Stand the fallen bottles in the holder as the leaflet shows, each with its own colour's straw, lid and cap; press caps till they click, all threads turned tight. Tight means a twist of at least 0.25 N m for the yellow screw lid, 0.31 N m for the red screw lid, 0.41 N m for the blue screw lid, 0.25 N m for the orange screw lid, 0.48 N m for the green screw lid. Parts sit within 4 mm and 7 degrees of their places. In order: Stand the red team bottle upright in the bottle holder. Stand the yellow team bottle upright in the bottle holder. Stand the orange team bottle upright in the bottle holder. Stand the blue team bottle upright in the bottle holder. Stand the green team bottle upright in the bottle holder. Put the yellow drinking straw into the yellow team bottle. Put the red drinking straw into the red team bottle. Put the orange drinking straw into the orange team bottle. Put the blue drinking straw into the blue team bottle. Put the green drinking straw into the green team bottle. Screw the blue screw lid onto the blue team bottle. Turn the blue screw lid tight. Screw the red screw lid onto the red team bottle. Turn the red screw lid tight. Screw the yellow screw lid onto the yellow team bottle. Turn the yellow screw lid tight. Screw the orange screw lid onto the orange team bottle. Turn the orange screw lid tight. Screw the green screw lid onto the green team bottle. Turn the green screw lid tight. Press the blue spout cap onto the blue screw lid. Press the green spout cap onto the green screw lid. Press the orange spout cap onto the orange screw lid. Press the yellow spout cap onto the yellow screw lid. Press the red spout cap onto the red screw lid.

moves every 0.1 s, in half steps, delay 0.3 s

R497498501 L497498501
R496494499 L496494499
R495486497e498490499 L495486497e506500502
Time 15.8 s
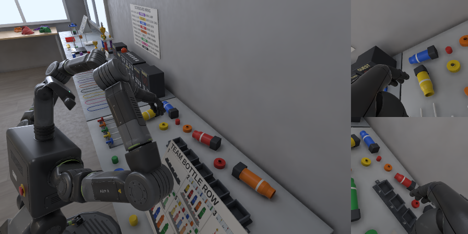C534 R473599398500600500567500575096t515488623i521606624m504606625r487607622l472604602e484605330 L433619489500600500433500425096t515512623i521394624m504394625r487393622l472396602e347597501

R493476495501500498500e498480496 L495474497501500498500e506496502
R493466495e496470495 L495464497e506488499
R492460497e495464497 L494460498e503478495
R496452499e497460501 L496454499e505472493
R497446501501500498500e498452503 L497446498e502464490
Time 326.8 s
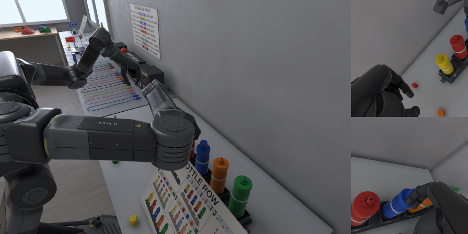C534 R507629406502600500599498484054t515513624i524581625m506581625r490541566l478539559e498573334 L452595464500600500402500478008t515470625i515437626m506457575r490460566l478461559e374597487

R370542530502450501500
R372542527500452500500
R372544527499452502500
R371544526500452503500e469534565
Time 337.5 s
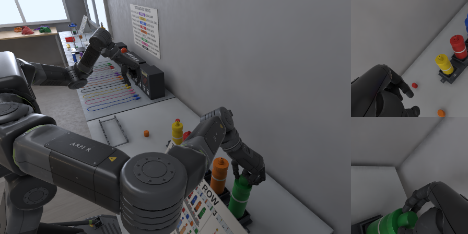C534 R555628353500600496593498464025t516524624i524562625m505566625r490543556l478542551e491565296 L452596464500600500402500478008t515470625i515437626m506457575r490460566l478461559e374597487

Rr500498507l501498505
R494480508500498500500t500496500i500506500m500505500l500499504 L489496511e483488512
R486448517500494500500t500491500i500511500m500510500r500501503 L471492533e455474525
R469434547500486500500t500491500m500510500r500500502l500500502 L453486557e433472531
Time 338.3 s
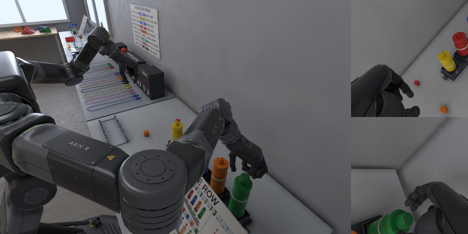C534 R553620356501600497595498468049t515515624i524579625m506579625r490541564l478540557e492563296 L448594470500600500402500478008t515470625i515437626m506457575r490460566l478461559e367593491

R425512619502456501500e517506559 L458486551
R425514614500454503500e515506562 L470490535
R424514616502452501500e514508567 L482494516
R424512616502452501500e511508570
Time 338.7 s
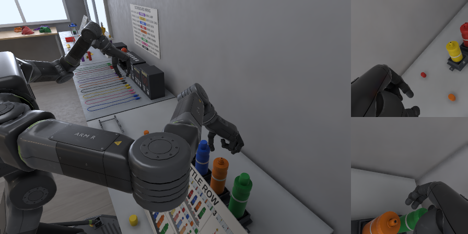C534 R539619379501600497600498492053t515513624i524580625m506581625r490541566l479540559e495562305 L437592483500600500402500478008t515470625i515437626m506457575r490460566l478461559e354591494

R423516618502452501500e509512573
R426510617502450501500e505508578
R426514617502450501500e501510580 L498498499
R425516614502450501500e497510582
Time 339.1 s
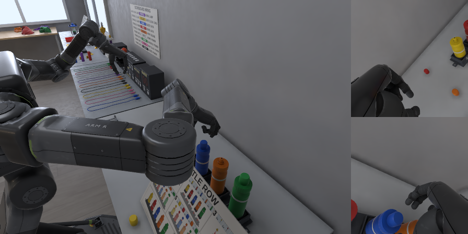C534 R525622402501600497597500524053t515513624i524581625m506581625r490540566l479540559e498564318 L434591488500600500402500478008t515470625i515437626m506457575r490460566l478461559e349590494

R424516616502450501500e492510588
R422520612502450501500
R420524608502450501500
R417532603503450500500
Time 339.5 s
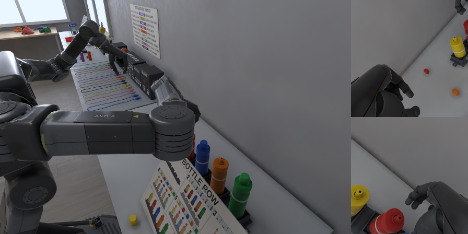C534 R510625426501600498583500555053t515513624i524581625m506581625r490540566l479540559e498565334 L434591488500600500402500478008t515470625i515437626m506457575r490460566l478461559e349590494

R413540597503450500500e472524585
R408550588502452501500e468528577
R405560578502454501500e462534577
R404570567502456501500e458544569
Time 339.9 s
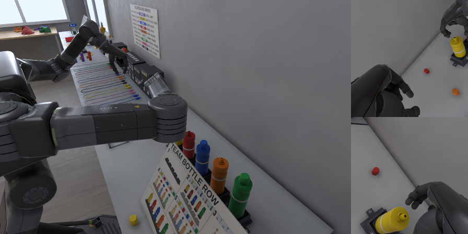C534 R495630448501600498560501580054t515513624i524581625m506581625r490540566l479540559e495569352 L433591488500600500402500478008t515470625i515437626m506457575r490460566l478461559e349590494

R404576557502458501500e455548564
R411578549502462501500e452550554
R421576539502468501500e452548549
R440570531503476500500e455542541
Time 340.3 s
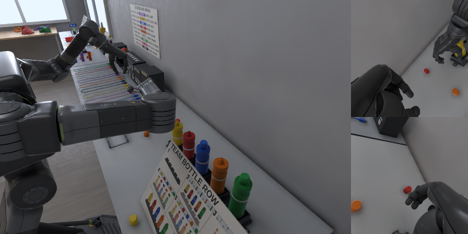C534 R477642465501600499531501595054t515513624i524581625m506581625r490540566l479540559e488576367 L433591488500600500402500478008t515470625i515437626m506457575r490460566l478461559e349590494

R458568521503480500500e461540530
R477552510502486501500
R492526501
hold
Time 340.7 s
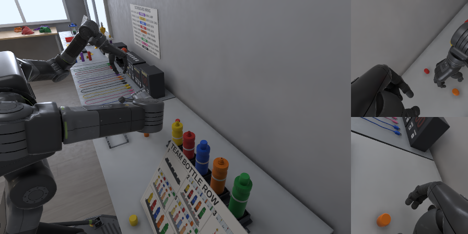C534 R461657474500600499509501600054t515513624i524581625m506581625r490540566l479540559e479585377 L433591488500600500402500478008t515470625i515437626m506457575r490460566l478461559e349590494

hold
hold
hold
hold
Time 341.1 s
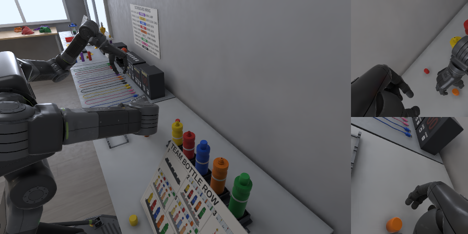C534 R458664476500600500503500600054t515513624i524581625m506581625r490540566l479540559e475589380 L433591488500600500402500478008t515470625i515437626m506457575r490460566l478461559e349590494

R502496497
R504496495
hold
hold
hold
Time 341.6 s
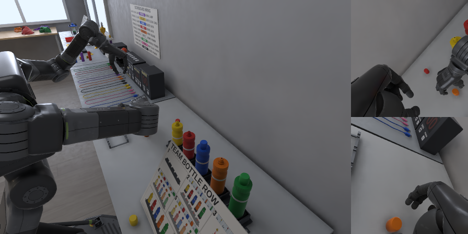C534 R458664476500600500503500600054t515513624i524581625m506581625r490540566l479540559e475589380 L433591488500600500402500478008t515470625i515437626m506457575r490460566l478461559e349590494

R497522498t500503500i500497500m500498500
R497546498501500498500t500505500i500495500m500495500
R497558498t500505500
R498550499t500504500i500496500m500495500
R500542497t500504500i500496500m500495500e474540500
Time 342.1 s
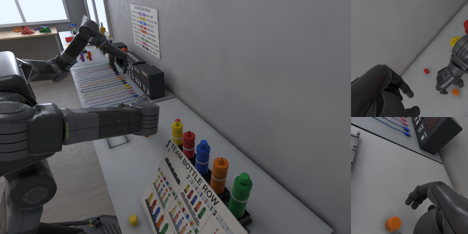C534 R458665476500600500503500600053t515513624i524580625m506581625r490540566l479540559e475589379 L433591488500600500402500478008t515470625i515437626m506457575r490460566l478461559e349590494

R500536497t500504500i500496500e475542496
R500520497t499504500i500496500m500495500e482528496
R500506497t499504500i500497500m500496500
R500498497t500504500i500497500m500496500
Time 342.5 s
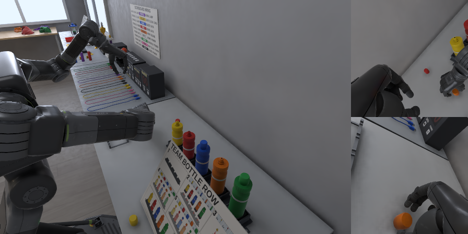C534 R458675476500600500503500600041t516519624i524574625m506574625r490540566l479540559e471596380 L433591488500600500402500478008t515470625i515437626m506457575r490460566l478461559e349590494

Rt500504500i500497500m500496500
Rt500504500i500497500m500496500
Rt500504500i500497500m500496500
Rt500499500i500497501m500501500
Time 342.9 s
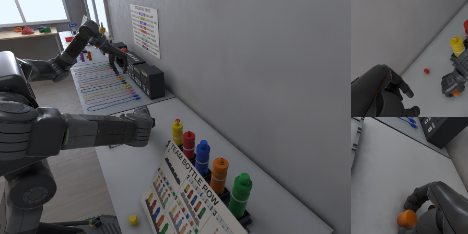C534 R458678476500600500503500600031t515524624i524570625m506569625r490540566l479540559e469600380 L433591488500600500402500478008t515470625i515437626m506457575r490460566l478461559e349590494

Rt500499500i500497501m500501500
Ri500496500
R501476496i500494500
R505440494500502500500t500502500i500498500m500499500
